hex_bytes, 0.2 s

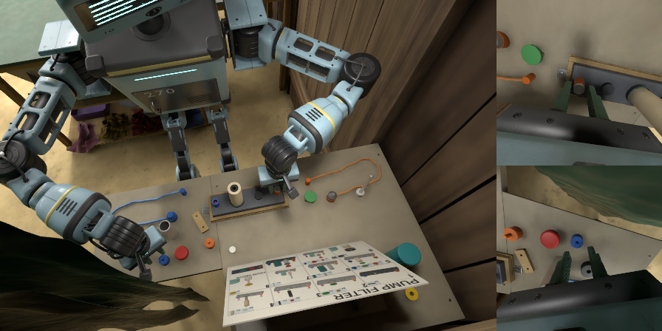R -314 811 160, 0 100 -1, -77 -1 -64, 32. L 47 815 365, 1 100 -1, -98 1 -18, 30. Base. Camera 889, -5 87 48, 100 6 0

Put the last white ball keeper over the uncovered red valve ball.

80A7F18418017FB355AB7800800800800800800BA4800800800
